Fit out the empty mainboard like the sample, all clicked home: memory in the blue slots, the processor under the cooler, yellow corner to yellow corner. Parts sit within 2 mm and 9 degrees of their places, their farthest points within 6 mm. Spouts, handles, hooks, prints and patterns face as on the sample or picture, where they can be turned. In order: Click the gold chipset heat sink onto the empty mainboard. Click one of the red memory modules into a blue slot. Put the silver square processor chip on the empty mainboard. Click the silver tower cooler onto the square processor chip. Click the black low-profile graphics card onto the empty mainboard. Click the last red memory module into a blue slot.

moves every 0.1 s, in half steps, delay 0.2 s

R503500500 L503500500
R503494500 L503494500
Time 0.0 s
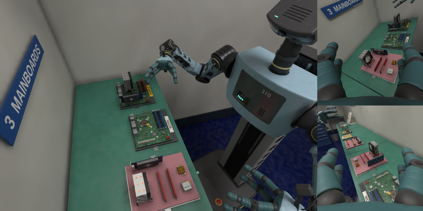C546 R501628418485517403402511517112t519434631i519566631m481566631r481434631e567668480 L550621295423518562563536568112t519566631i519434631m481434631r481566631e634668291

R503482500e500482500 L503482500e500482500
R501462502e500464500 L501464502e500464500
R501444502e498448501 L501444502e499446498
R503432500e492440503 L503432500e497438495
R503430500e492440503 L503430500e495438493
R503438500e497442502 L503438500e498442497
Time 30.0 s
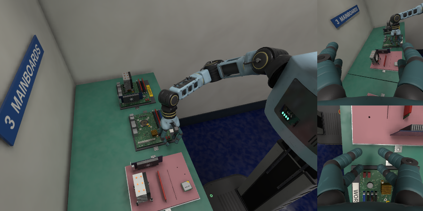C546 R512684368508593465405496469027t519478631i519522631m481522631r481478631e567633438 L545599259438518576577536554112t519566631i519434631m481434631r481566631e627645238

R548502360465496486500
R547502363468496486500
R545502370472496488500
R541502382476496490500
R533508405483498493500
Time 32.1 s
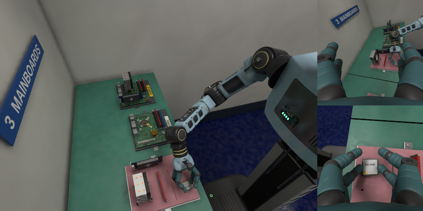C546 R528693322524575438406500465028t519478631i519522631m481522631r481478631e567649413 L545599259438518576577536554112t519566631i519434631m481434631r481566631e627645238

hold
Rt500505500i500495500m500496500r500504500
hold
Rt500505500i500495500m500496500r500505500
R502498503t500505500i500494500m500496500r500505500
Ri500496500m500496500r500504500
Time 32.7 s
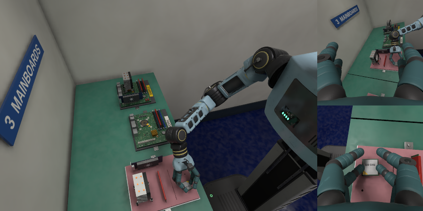C546 R528693322524575438406500465020t519482631i519518631m481519631r481481631e567649412 L545599259438518576577536554112t519566631i519434631m481434631r481566631e627645238

Rt500502500m500496500r500503500
Rt500506498i500490496m500490497r500510497
Rt500513494i500480490m500480491r500521490
R501492502t500499500i500501500m500497500r500502500
R501482502i500507503m500496500r500503500
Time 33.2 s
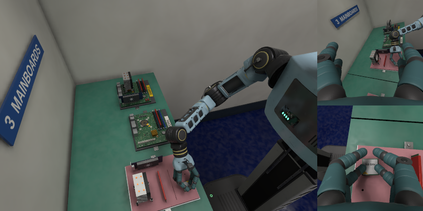C546 R528693322524575438406500465004t519489630i519510630m481516631r481484631e567649413 L545599259438518576577536554112t519566631i519434631m481434631r481566631e627645238

R497464507498504501500
R491444519498512501500m500495499
R479434542500524500500r500504499
R462432574499538498500r500505498
R448442599499548498500m500495498
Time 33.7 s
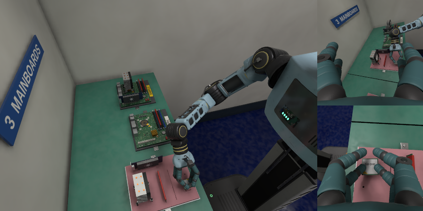C546 R527689323522574437406500467009t519487631i519512631m481516632r481484632e567649414 L545599259438518576577536554112t519566631i519434631m481434631r481566631e627645238

R439456615499556498500m500494498r500506498
R435470622500560500500
R432482625500564500500r500507497
R432490625500568500500m500493498
R432494625500570500500r500508497
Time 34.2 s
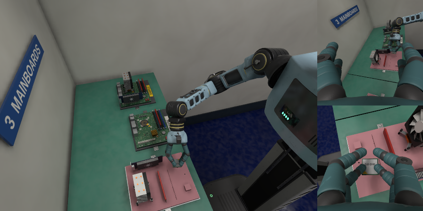C546 R515677343499574433400501502010t519487631i519513631m481516632r481484632e572644429 L545599259438518576577536553112t519566631i519434631m481434631r481566631e627645238

R430498626500572500500m500492497
R430500626501572502500r500508497
R430502626501572502500m500491497r500509497
R430502626501572502500
R432504625501572502500m500490496r500510497
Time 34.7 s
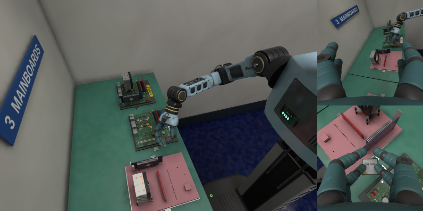C546 R502677365471574439410501544010t519487631i519513631m481516632r481484632e582640440 L545599259438518576577536553112t519566631i519434631m481434631r481566631e627645238

R429508624501570502500e516504501
R431514623501568502500
R431524623500564500500m500490496r500511496
R436536614500560500500m500489496r500512496
R443552599500552500500
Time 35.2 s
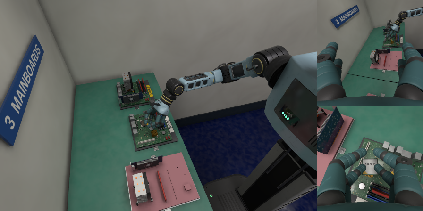C546 R485678393445574462444501583010t519487631i519513631m481515632r481484632e587639442 L545599259438518576577536554112t519566631i519434631m481434631r481566631e627645238

R459562573503542500500r500513495
R474564546503528500500m500488495
R489552523
R499534508r500514494
Rm500487495
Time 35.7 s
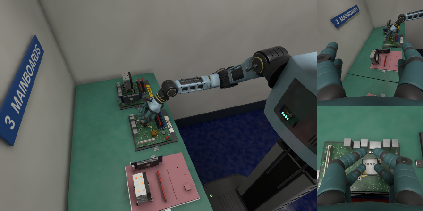C546 R475688410436574480471501596010t519487631i519513631m481515632r481484632e585643437 L545599259438518576577536554112t519566631i519434631m481434631r481566631e627645238

R503506500500502500500r500515494
Rm500486494
Rr500515494
Rm500485494
Rr500516493
